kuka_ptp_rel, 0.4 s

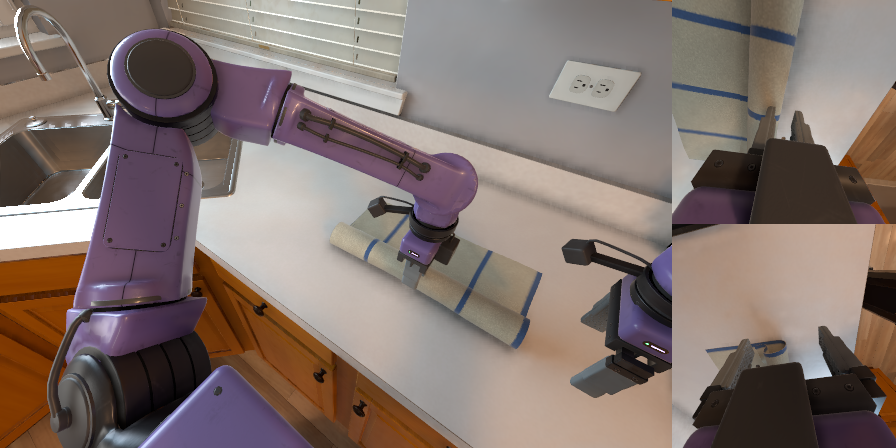R joints 143 33 49 110 104 87 -61, 445 -130 110, 0 0 -100, -100 -1 0, 94. L joints 138 31 47 111 -32 -79 -10, 449 124 62, 0 0 -100, -100 -1 0, 25. Torso joints 705. Base. Camera 114 49 509, 56 43 -71, 61 -79 0

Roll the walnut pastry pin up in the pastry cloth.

R: PTP_REL {A1 0.12, A2 0.02, A3 0.05, A4 0.06, A5 0.02, A6 0.09, A7 0.01}
L: PTP_REL {A1 -3.84, A2 -2.19, A3 1.04, A4 -8.02, A5 1.18, A6 -2.47, A7 -3.05}
L: GRIP(25.2)
